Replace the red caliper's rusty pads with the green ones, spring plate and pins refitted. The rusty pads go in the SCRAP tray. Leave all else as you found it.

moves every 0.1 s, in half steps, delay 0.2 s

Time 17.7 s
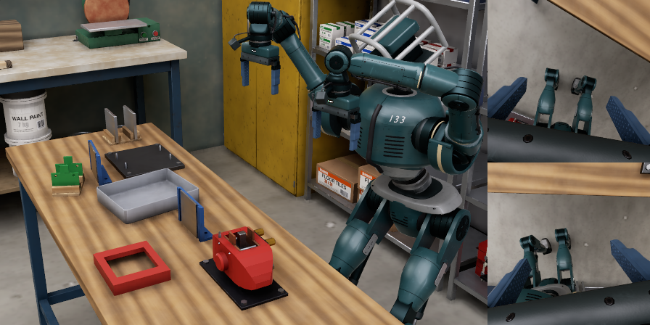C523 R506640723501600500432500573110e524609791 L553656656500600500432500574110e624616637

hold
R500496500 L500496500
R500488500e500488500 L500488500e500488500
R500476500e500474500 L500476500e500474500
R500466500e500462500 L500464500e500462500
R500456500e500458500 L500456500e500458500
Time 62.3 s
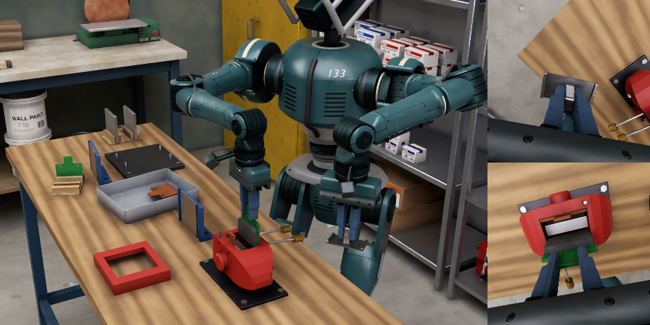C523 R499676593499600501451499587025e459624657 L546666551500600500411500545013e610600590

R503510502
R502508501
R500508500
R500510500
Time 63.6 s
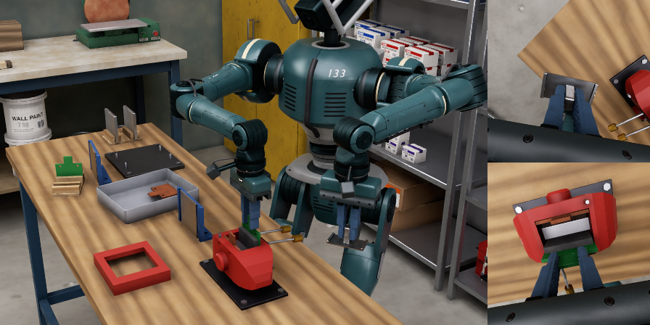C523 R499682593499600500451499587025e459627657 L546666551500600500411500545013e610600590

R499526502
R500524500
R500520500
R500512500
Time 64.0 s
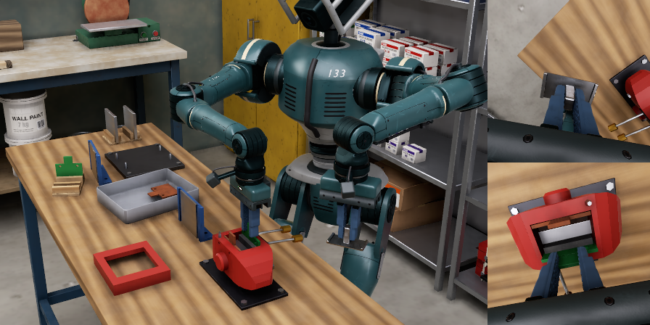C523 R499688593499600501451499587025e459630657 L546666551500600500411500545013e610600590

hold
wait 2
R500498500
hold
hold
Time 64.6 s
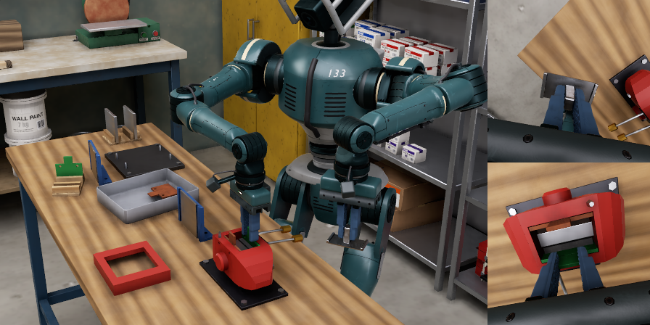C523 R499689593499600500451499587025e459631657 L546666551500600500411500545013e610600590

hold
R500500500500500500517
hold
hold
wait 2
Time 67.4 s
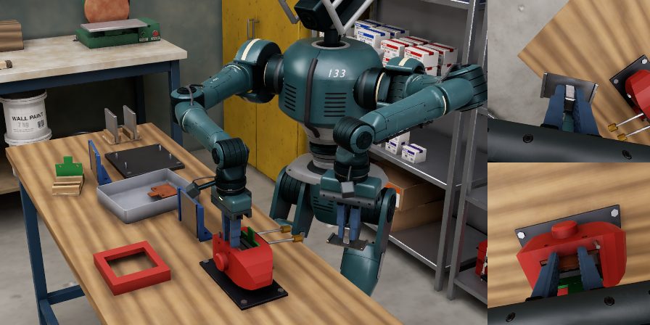C523 R489690587499600501451499587025e460631657 L546666551500600500411500545013e610600590

R500424500
R500416500
R499418502500502500500
R490428513499512502500
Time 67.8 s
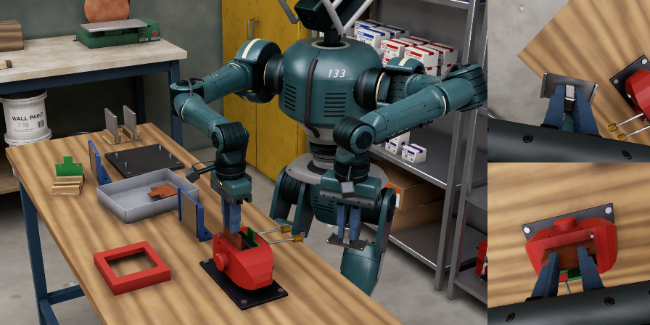C523 R489676587499600501451499587025e460623657 L546666551500600500411500545013e610600590

R478444529498526503500
R460466552498544506500
R445484571500562507500
R433496590500576510500
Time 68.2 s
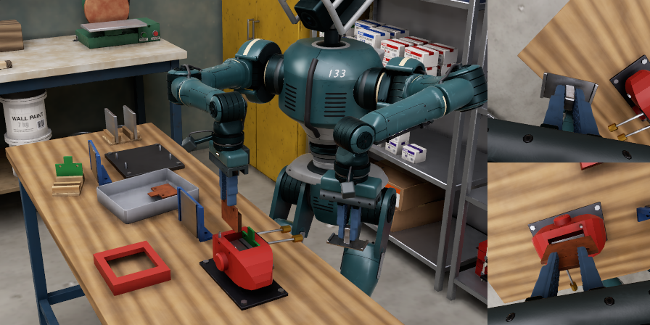C523 R486664590498600500460499591025e457618659 L546666551500600500411500545013e610600590

R426500600501584511500
R424500606503590512500
R423500607506590512500e447484583
R424500608509590512500e455474584
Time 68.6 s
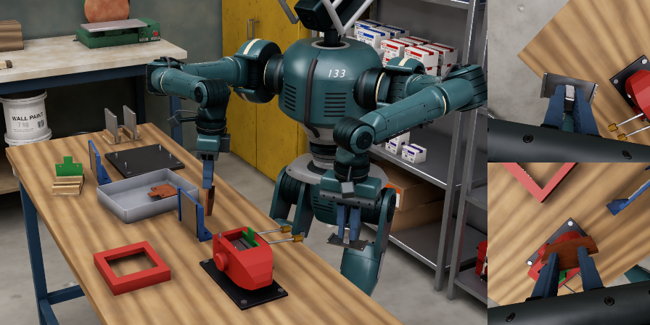C523 R471662611490599502519500598025e439616678 L546666551500600500411500545013e610600590

R427500608510590510500e461478586
R427500608511590509500e468476591
R426500610512590507500e472484592
R429498609514590505500e475500595
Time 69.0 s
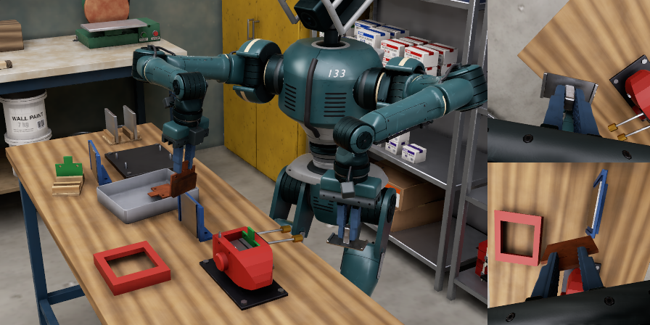C523 R455662633487598515576500565025e430611697 L546666551500600500411500545013e610600590

R430498608513590503500e483500595
R431500606514590501500e489500600
R432500604514590498500e494510596
R434500603515588497500e500518596
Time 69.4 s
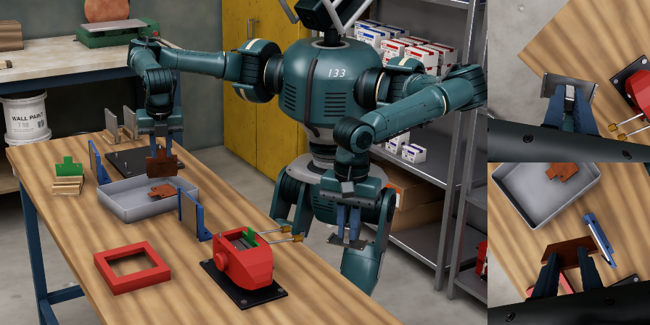C523 R439662656499596529600500505025e426611718 L546666551500600500411500545013e610600590

R435500601514586495500
R443508587511576496500
R452520572509564494500
R465540552506548495500
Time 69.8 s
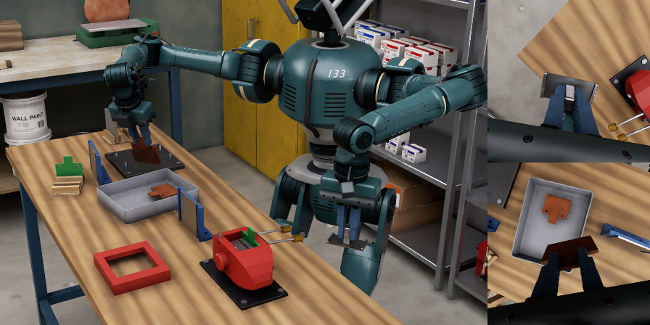C523 R425662677522593531582500443025e426616737 L546666551500600500411500545013e610600590

R476556535504532498500
R488568519503516500500
R495574506
R499562502
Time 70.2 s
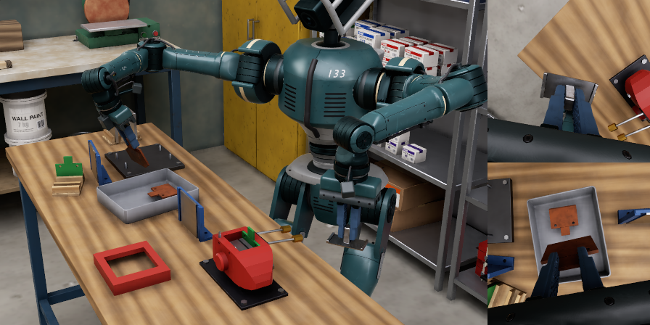C523 R418672687533591526560500420025e427621744 L546666551500600500411500545013e610600590

R500544500
R500522500
hold
hold
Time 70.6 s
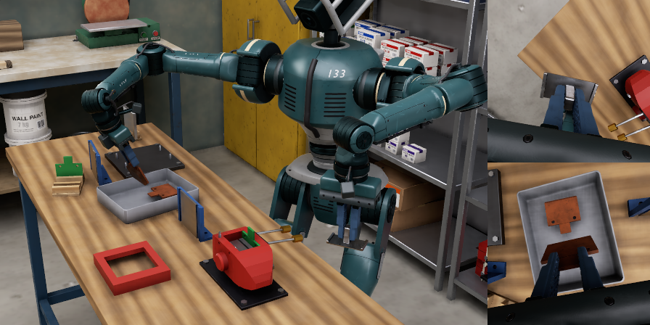C523 R418684688534591526560501420025e427623743 L546666551500600500411500545013e610600590

hold
hold
R500512500
R502526501
R500536503
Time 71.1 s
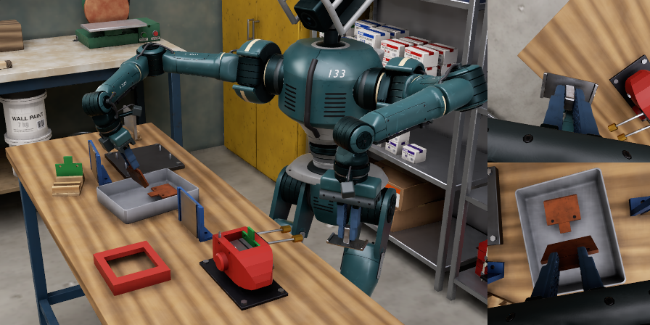C523 R418685688533591526560500420025e427623743 L546666551500600500411500545013e610600590

R500540503
R500542503
R500540503e499502489
R500534503e497498490
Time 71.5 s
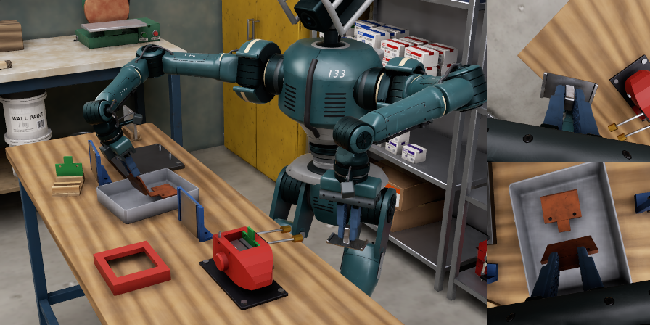C523 R418692688534591526560500420025e427624743 L546666551500600500411500545013e610600590

R502528501500502500519
R502518501
hold
hold
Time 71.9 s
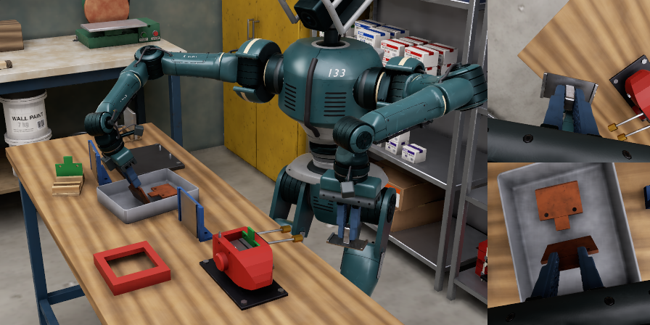C523 R418700689534591525559500420031e426625741 L546666551500600500411500545013e610600590

hold
hold
hold
R500484500498500503500
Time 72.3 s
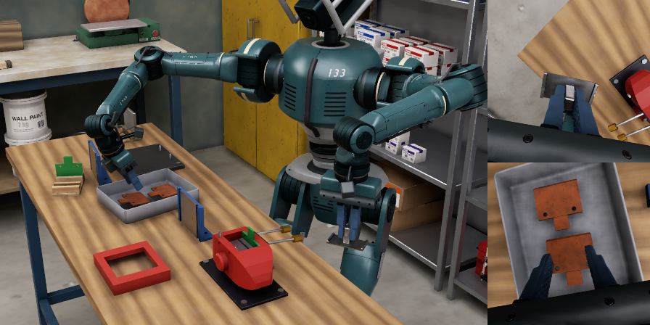C523 R418701689534590526559500420044e426625741 L546666551500600500411500545013e610600590

R498464499495500506500
R497438498493500510500
R496420499493502512500
R485410506491512516500
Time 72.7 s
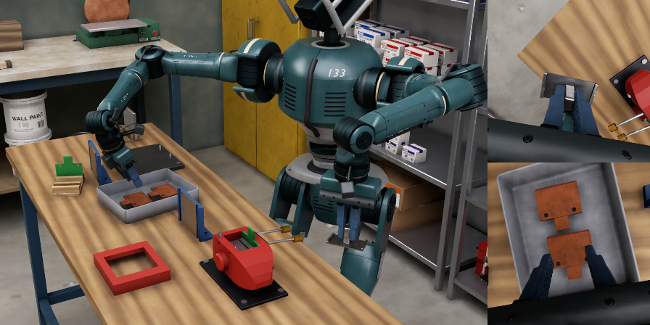C523 R418695689531592523559500420044e427624745 L546666551500600500411500545013e610600590

R472414517489528517500
R453438532492552517500
R436466544495570514500
R425488551497580510500
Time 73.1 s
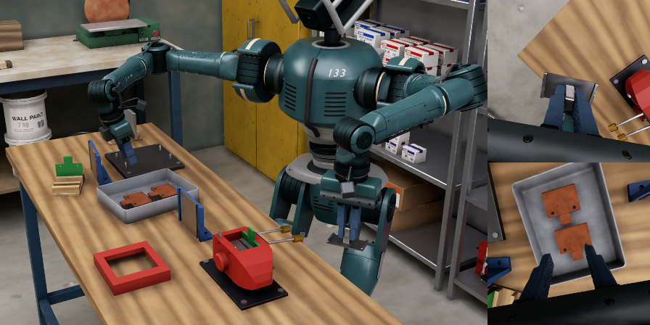C523 R414677691522597512547500412044e431624755 L546666551500600500411500545013e610600590

R423498552500582510503
R423502554503584510500
R423502554503584510500
R423502557504584511500e508508509
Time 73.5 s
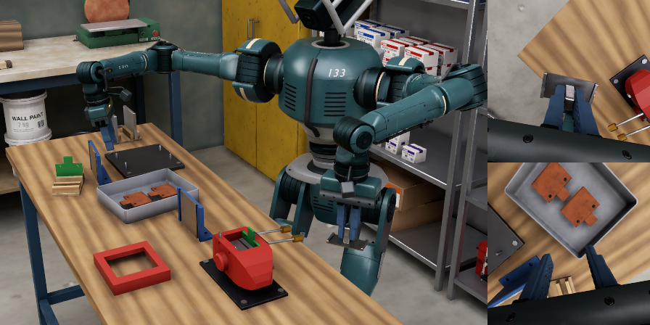C523 R400674700518598500497500400047e434626761 L546666552500600500411500545013e610600590

R422502559506582509500e503506502
R423500557507582508500e498500493
R423500557510584507503e493494487
R426502557510582507500
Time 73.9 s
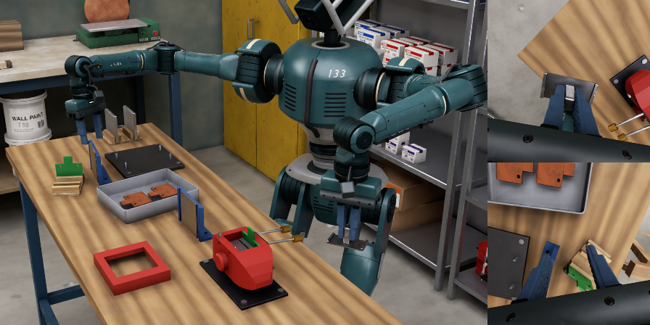C523 R383675711509599494439501421047e436628763 L546666551500600500411500545013e610600590

R431506553509576504500
R443516545508562503500
R457528533508546503500
R477534517506524502500
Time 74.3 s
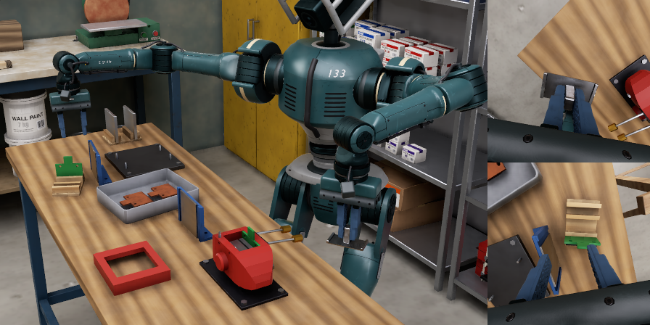C523 R365675724501600498403501475050e433625758 L546666551500600500411500545013e610600590

R492534504502508501500
R500522500
hold
hold
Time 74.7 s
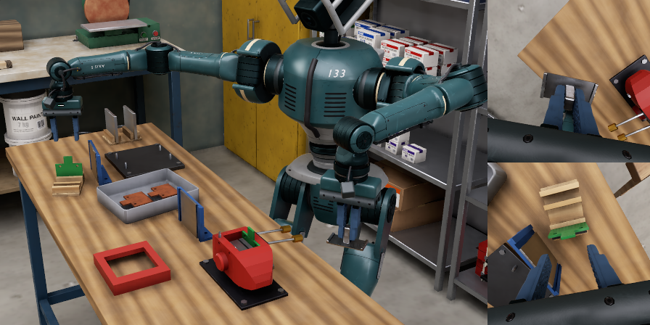C523 R361682728500600500400500491050e432625755 L546666551500600500411500545013e610600590

hold
hold
hold
R501512496500500500496
R500528490500500500492
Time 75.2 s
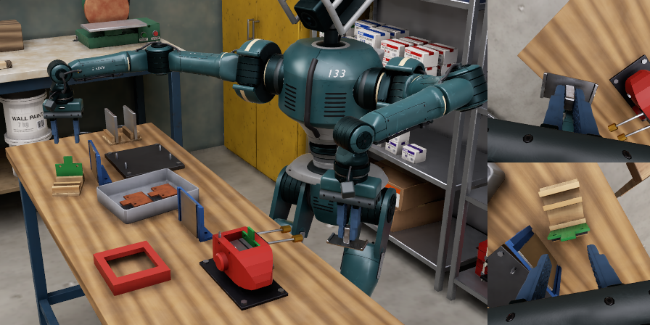C523 R361683728500600500400500490050e432625756 L546666551500600500411500545013e610600590

R500540487
R500544490
R501542496
R500538497
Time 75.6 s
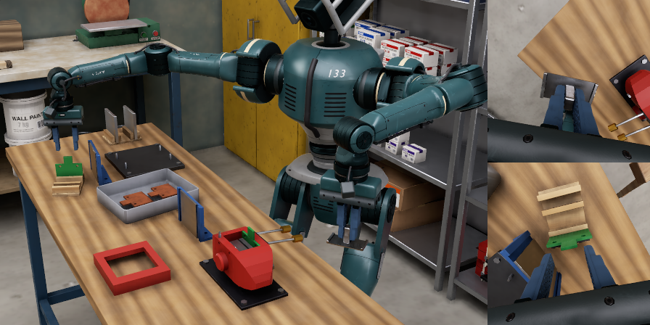C523 R361690725500600500400500490042e431626754 L546666551500600500411500545013e610600590

R500534500
R500528500502500501500
R500516500
R500504500500500500500
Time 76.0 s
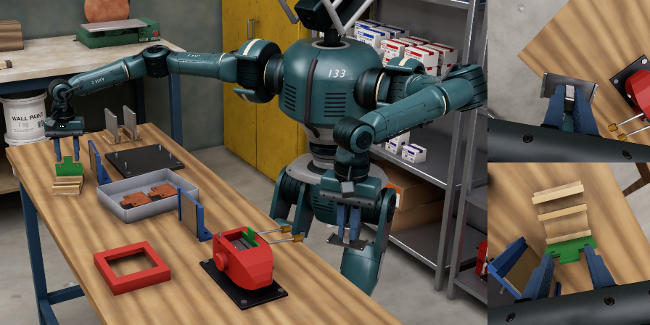C523 R361698725500600501400500490042e430627752 L546666551500600500411500545013e610600590

R500500500
R500500500500500500460
R500500500500500500460
R500500500500500500460
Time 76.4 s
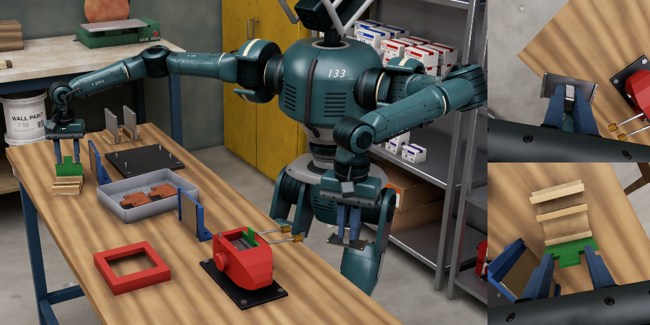C523 R361698725500600501400500490040e430627752 L546666551500600500411500545013e610600590

hold
hold
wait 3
R500482500
R500460500
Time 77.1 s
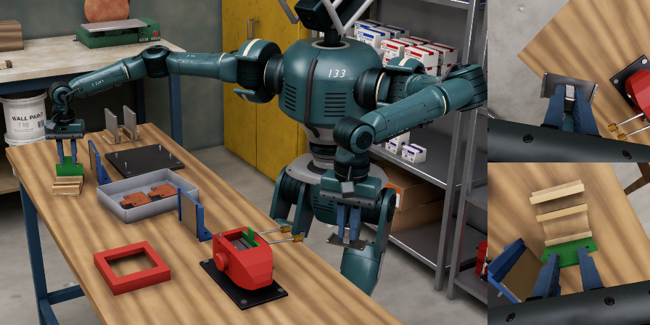C523 R361698725500600501400500490025e430627752 L546666551500600500411500545013e610600590

R501438498
R501422498
R501408498
R502400497498498499500
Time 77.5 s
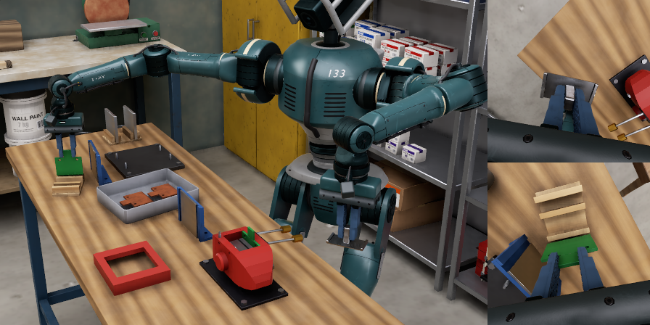C523 R361689725500600501400500490025e431626754 L546666551500600500411500545013e610600590

R510402490498490499500
R520412477500478500500
R534438458500458500500
R548464444500442500500
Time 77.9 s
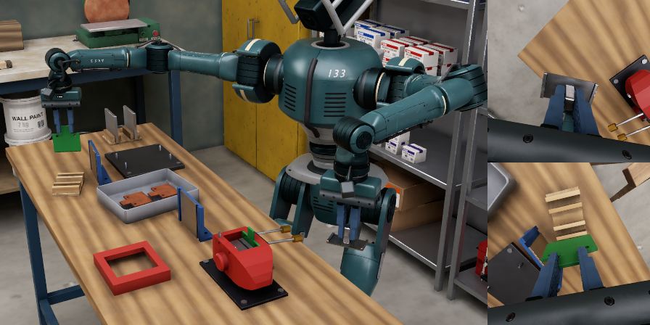C523 R362671724500600500401500488025e431624755 L546666551500600500411500545013e610600590

R564484430500426500500
R573492418500414500500
R577498413500410500500
R577500413498410499500
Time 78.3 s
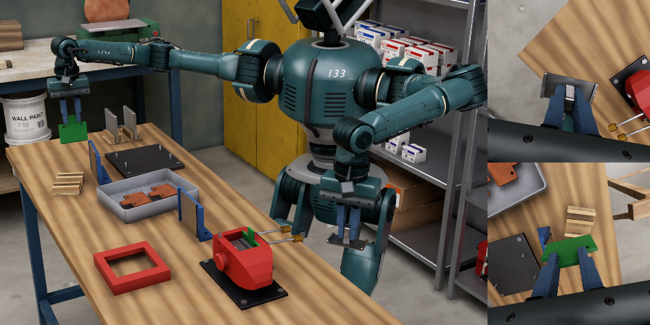C523 R372662713499600500414500449025e432624757 L546666551500600500411500545013e610600590

R577498413498408499500
R578498411500408500500e490484477 Le500502500
R579498410500408500500
R582496409498406499500
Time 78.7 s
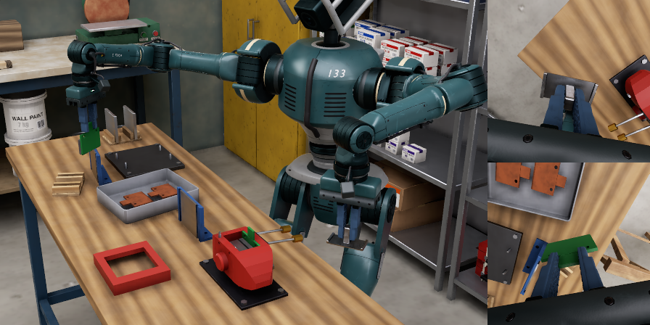C523 R391662693499600500472500404025e431623755 L546666552500600500411500545013e610600590

R581500411500408500500
R577500413500410500500
R577498413498408499500
R577498413498408499500e486474433
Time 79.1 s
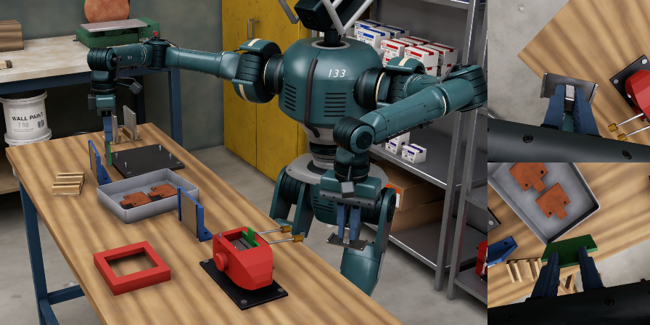C523 R408662675499600500539501408025e428619745 L546666551500600500411500545013e610600590

R580498412498410499500e489468429
R579496414499410502500
R579498414499410502500
R577498413498410499500
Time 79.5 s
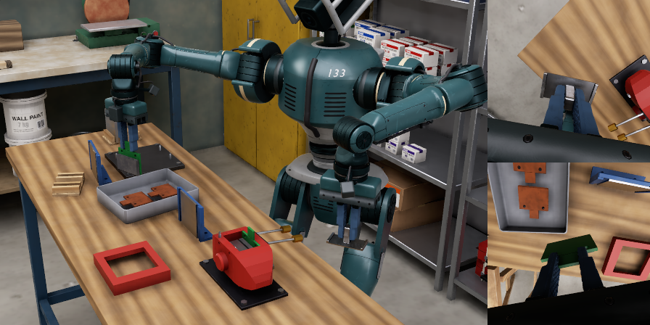C523 R425662657500600500588500453025e425613730 L546666551500600500411500545013e610600590

R577498413498408499500
R577498413499408502500
R577498416499410502500e520484402
R577498416498410499500e527486402
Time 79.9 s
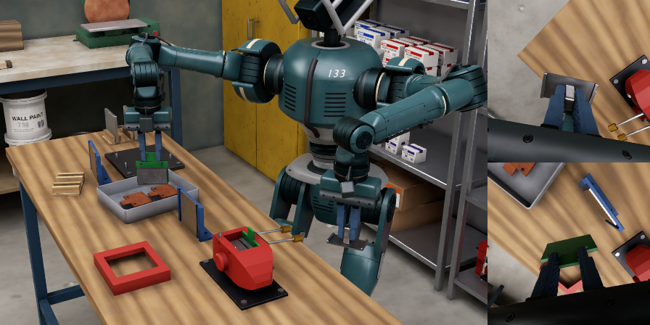C523 R442662638500600500598500519025e427610709 L546666551500600500411500545013e610600590

R579498414498408499500
R579498414497408500500
R577498416497410500500
R577498416500410500500
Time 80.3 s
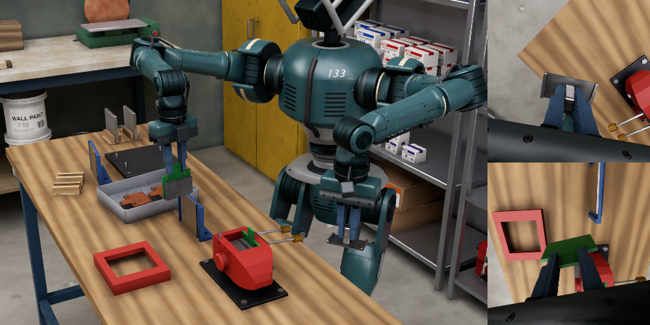C523 R459662620500600501565499576025e434608688 L546666551500600500411500545013e610600590

R576498414499408502500
R577500416497410500500
R570502425498418499500
R560504435498428499500
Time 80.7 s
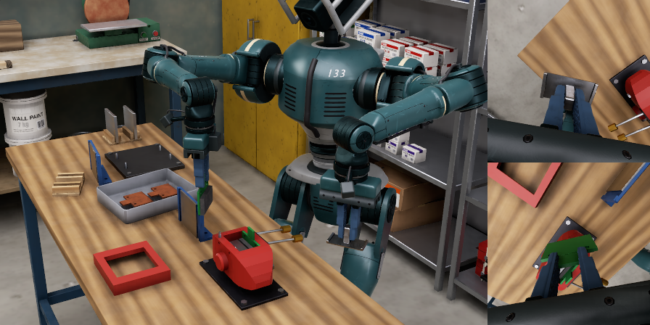C523 R474662604500600501512499599025e443609673 L546666551500600500411500545013e610600590

R545514448497444500500
R531526463499460502500
R515534481500478500500
R504536495
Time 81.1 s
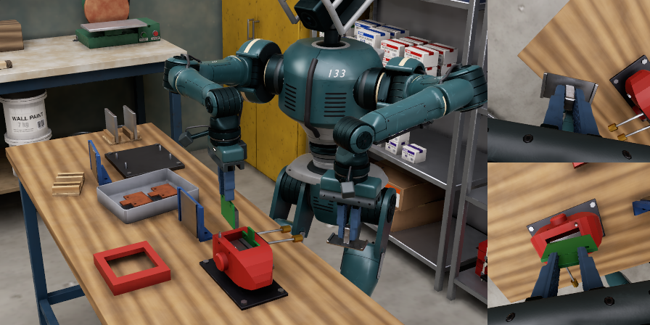C523 R488664589500600500456500590025e459613658 L546666551500600500411500545013e610600590

R499522502
hold
R500498500
hold
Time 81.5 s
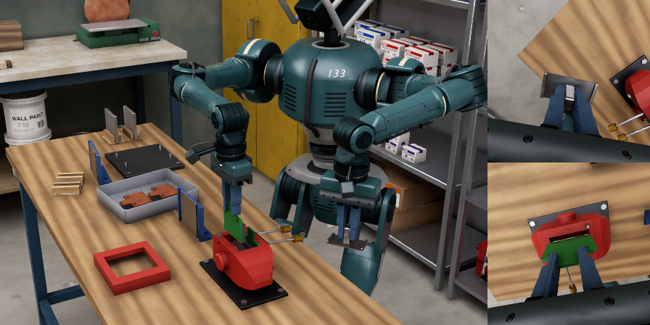C523 R489670588500600501451500587025e460616657 L546666551500600500411500545013e610600590

hold
R502502501
R502506501
R502510501502500501500
R500510500
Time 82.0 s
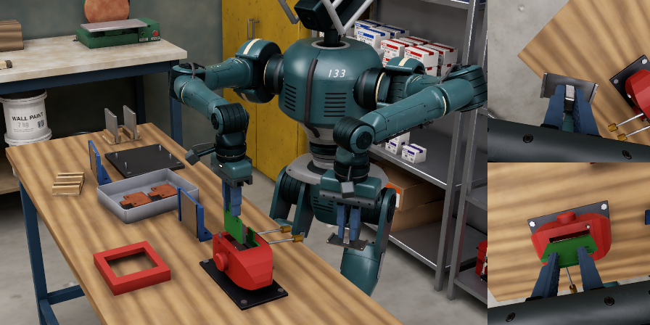C523 R489671588500600501451500587025e460616657 L546666551500600500411500545013e610600590

R502508501
R500508500500502500500
R500508500
R500508500
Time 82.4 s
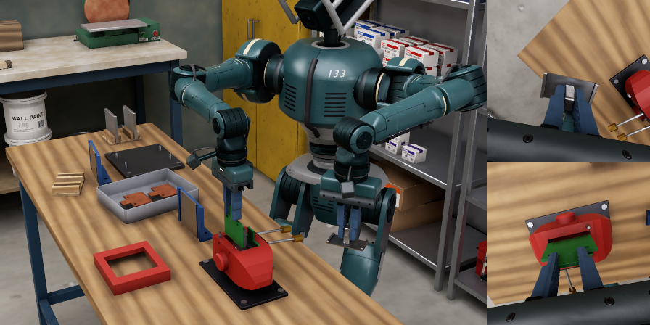C523 R490673588500600501451499587025e460618657 L546666551500600500411500545013e610600590

R500508500
R497510500
R498510499
R498508499
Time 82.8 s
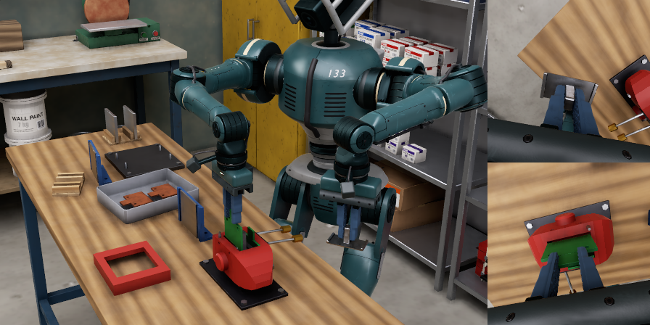C523 R489676588500600501452499588025e460619657 L546666551500600500411500545013e610600590

R498508499
R497508500
R498510499
R500508500
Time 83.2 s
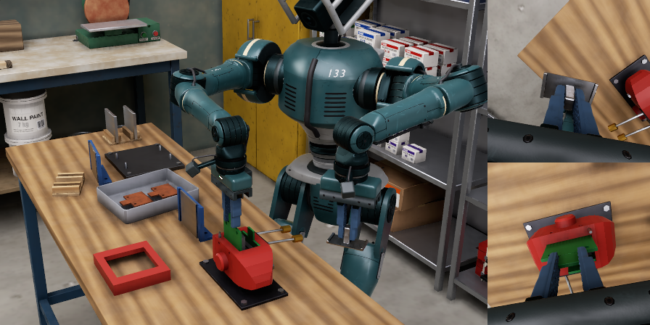C523 R489678587500600501452499588025e460620657 L546666551500600500411500545013e610600590

R502508501
R500508500
R500510500
R500508500
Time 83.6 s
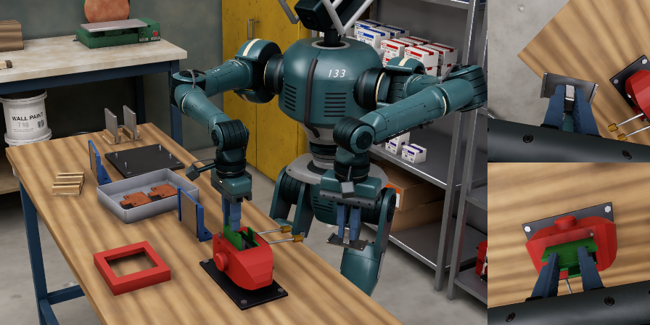C523 R489680587500600501452499588025e460621657 L546666551500600500411500545013e610600590

hold
R500500500
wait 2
R502508501
R502518501
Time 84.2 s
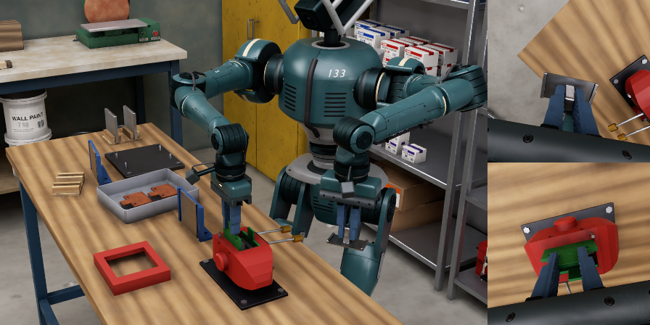C523 R489681587500600501452499588025e460622656 L546666551500600500411500545013e610600590

R499524502
R500524500
R500524500
R502522501
